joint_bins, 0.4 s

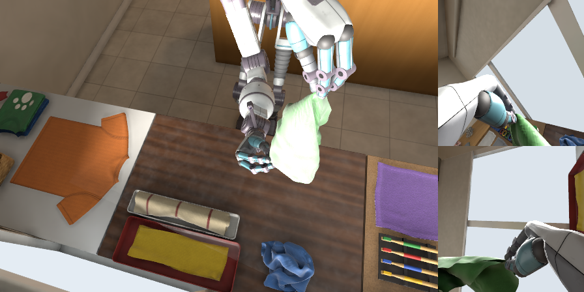R joints 37 -23 -13 99 -47 7 142, 779 126 1099, 45 65 61, 83 -56 -1, 0, tips 22 49 153, 31 65 155, 6 60 154. L joints 153 33 -94 99 58 -115 92, 766 181 1421, 30 30 -91, -64 -65 -42, 0, tips 20 -50 154, 25 -68 156, 5 -61 154. Torso joints 435. Base. Camera 1101 118 1812, -42 -17 -89, -26 96 -7

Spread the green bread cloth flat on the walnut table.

129 130 126 129 128 125 129 1 128 128 128 128 128 128 128 128 128 128 130 128 130 127 130 127 0 128 128 128 128 128 128 128 128 128 128 128 128 128
